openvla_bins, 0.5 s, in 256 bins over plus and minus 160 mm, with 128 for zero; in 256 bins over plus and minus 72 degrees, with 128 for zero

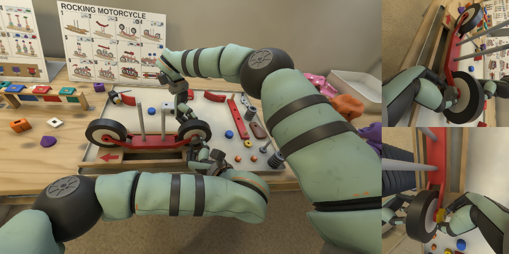R 15 -4 493, 68 69 -26, -37 62 69, 5, tips 11 31 104, 13 59 104, 6 37 53. L 17 44 456, -1 -70 71, 75 -47 -46, 9, tips 15 -24 104, 13 -54 105, 5 -38 52. Base. Head -25 31. Camera 453, 13 -67 -73

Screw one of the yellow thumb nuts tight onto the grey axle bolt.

128 127 128 128 128 128 25 123 102 140 125 150 135 128 128 128 128 128 128 128 128 128 0 127 129 128 128 128 128 128 128 128 128 128 128 128 128
